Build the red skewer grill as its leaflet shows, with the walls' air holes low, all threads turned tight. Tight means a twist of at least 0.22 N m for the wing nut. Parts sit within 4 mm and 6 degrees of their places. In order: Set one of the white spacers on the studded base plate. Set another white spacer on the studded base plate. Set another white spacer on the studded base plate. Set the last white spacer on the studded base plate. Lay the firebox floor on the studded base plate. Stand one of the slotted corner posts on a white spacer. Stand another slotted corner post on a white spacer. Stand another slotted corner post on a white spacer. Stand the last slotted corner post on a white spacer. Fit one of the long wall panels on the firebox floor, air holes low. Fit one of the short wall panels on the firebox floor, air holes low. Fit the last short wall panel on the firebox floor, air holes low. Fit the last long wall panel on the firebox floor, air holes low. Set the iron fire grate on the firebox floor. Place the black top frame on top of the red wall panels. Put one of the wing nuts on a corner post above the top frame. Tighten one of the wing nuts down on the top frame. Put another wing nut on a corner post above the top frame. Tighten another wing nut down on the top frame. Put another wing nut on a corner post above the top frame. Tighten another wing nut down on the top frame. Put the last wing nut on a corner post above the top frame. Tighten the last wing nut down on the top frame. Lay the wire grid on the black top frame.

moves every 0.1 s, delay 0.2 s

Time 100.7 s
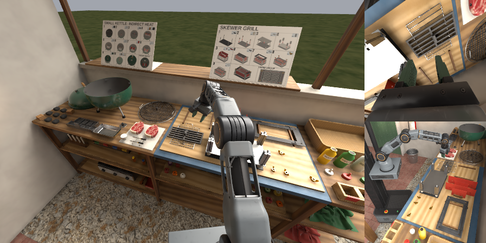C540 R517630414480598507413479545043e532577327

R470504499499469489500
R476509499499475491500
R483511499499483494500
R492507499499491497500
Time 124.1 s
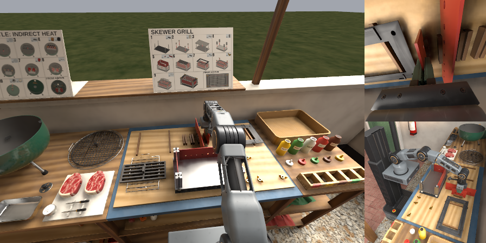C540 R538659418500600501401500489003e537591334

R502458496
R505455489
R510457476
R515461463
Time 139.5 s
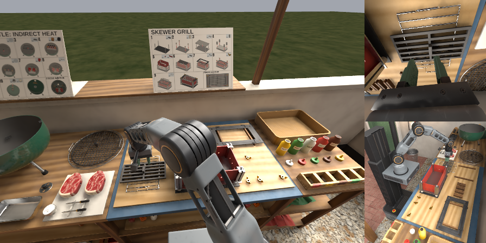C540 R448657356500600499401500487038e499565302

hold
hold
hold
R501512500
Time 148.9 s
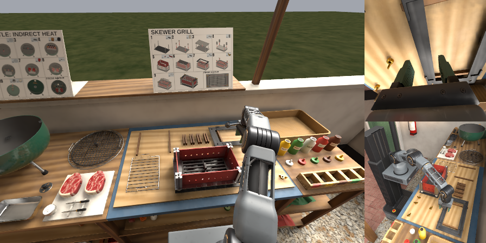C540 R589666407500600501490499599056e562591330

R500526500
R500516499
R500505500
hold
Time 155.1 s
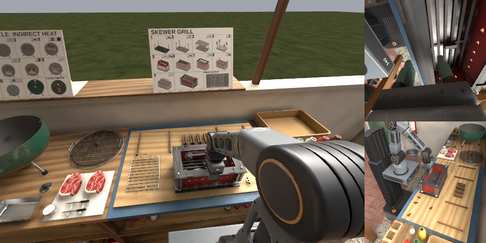C540 R531641337499600502485498599051e537542266

R543487505500466499500
R544495505500465499500
R544498506500464499500
R545502506500464499500
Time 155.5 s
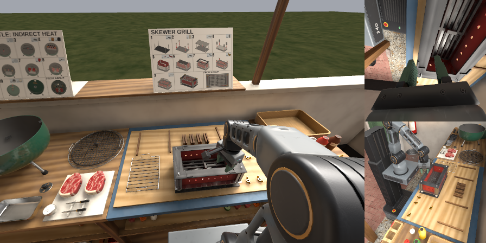C540 R548633339499600501442498581039e538542265

R544504505500464499500
R544507506500464499500
R544511506500465499500
R544516506500465499500
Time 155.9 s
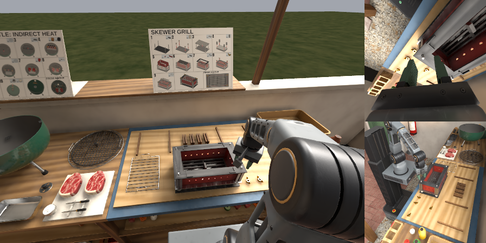C540 R567633341499600501409499540039e541543272

R544521506500465499500
R543530506500465499500
R540540505500467499500
R531549504500475499500
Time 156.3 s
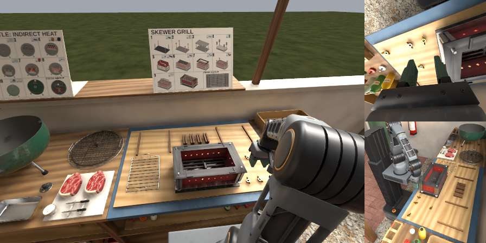C540 R586641344500600501401500490039e551546283

R521552503500483499500
R511546502500491499500
R504535501501496500500
R501519500
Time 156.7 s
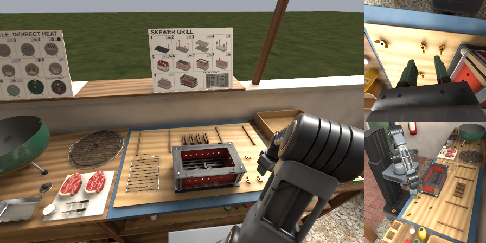C540 R598661345500600501409501458039e562554295

R500507499
hold
hold
R499509500499500499500
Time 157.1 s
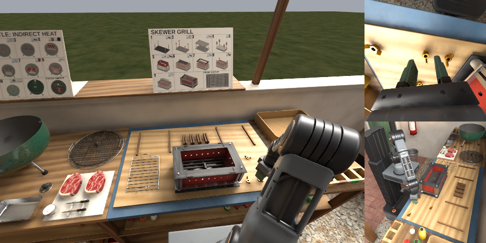C540 R598668345500600502410501456039e564556298

R499517500
R500522500499500500500
R501520500
R500512500
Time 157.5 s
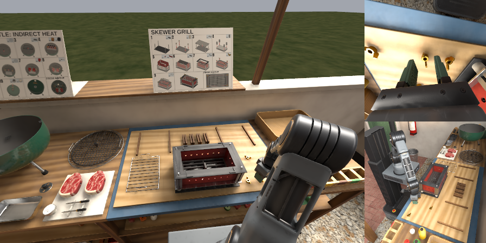C540 R598673345501600501410501456039e566559301

R500504500
hold
R500500500500500500460
hold
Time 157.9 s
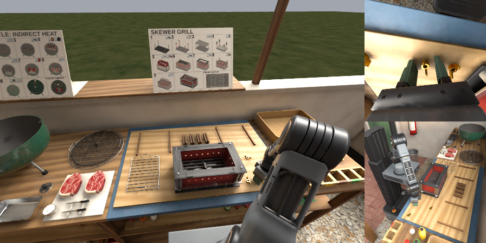C540 R598677345501600500410501456039e567560303

hold
hold
hold
hold
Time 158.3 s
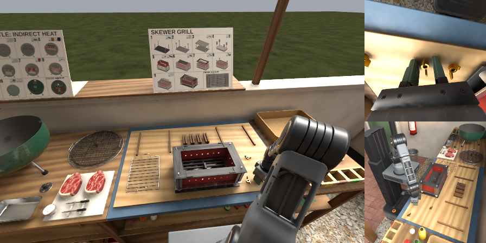C540 R598677345501600500410501456018e567560303

hold
hold
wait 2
R500488500
R499475500
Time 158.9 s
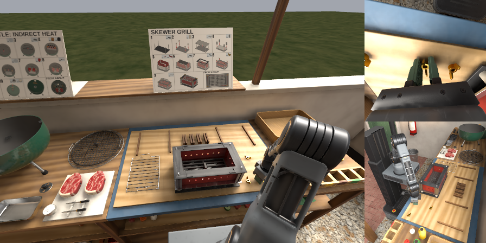C540 R598677345501600500410501456016e567560303

R495461499500498500500
R490452498500496500500
R481449497500493500500
R472450497499490501500
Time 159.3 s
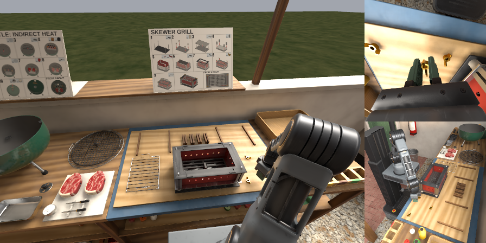C540 R596662345501600501411501454016e560553294

R464456496499487501500
R459461495500485500500
R454468494500483500500
R453476494499482501500
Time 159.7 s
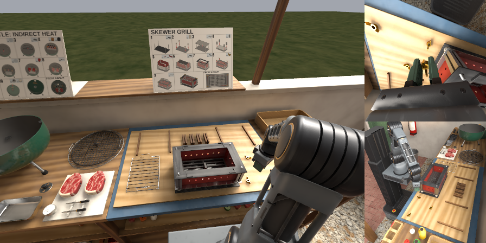C540 R582642343501600501421501439016e547545281

R462490495499485501500
R473501497500490501500
R486505499500495501500
hold
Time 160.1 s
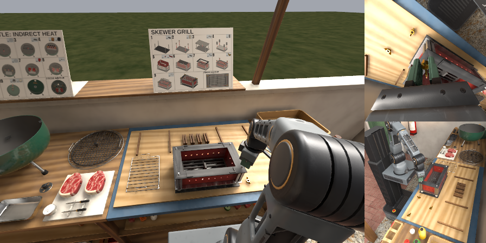C540 R565636341501600500436501423016e541543272

hold
hold
R501504500
R501508500500499500500
R501509500
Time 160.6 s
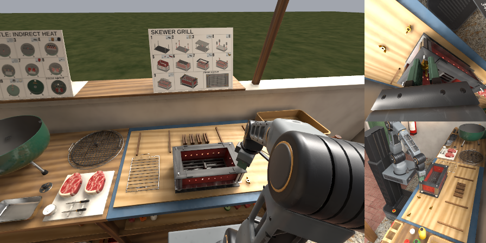C540 R564637341500600500437500422016e541543273

R500507501
R500506500
R500506500
R500504500
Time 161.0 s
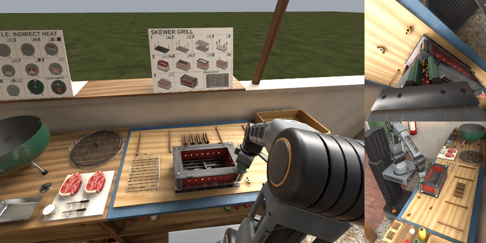C540 R564641341500600500438500422016e542543275

hold
hold
R500501500501515500500
R500501500501531500500
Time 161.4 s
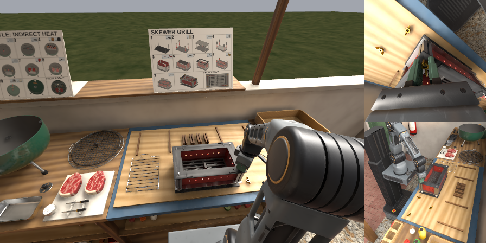C540 R564642341500600500438500422016e542543275

R500501500500541500500
R500501500500546500500
R500501500500549500500
R500501500500549500500
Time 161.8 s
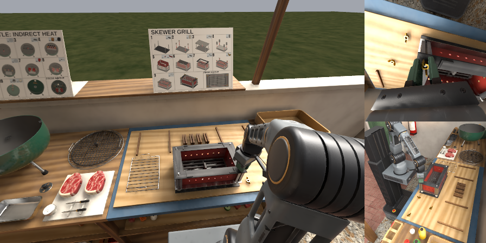C540 R564642341500600501406501466016e542543275

R500501500500549500500
R500501500500548500500
R500501500500544500500
R500501500500536500529
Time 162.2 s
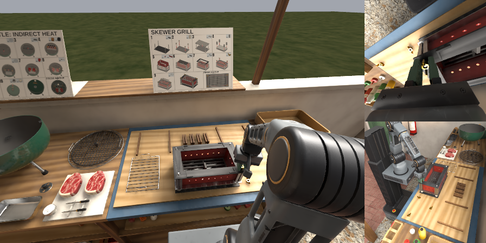C540 R564642341500600501407500536016e542543275

R500501500500521500500
hold
hold
hold
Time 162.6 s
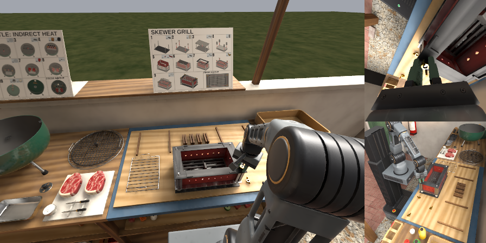C540 R564642341500600501424500565019e542543275

hold
hold
hold
hold
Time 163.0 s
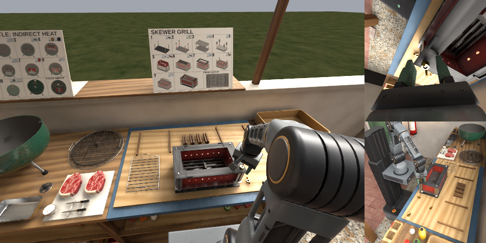C540 R564642341500600501424500565045e542543275

hold
R493495496
R484491492
R474492493
R471497500
R479500512
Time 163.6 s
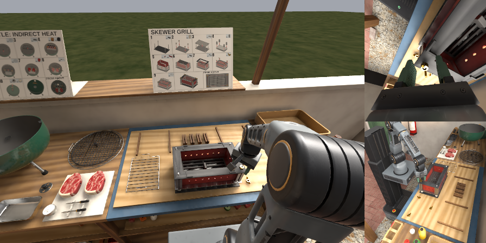C540 R560640339500600501424500565045e539542271

R491501523
R508501532
R522500533
R530500521
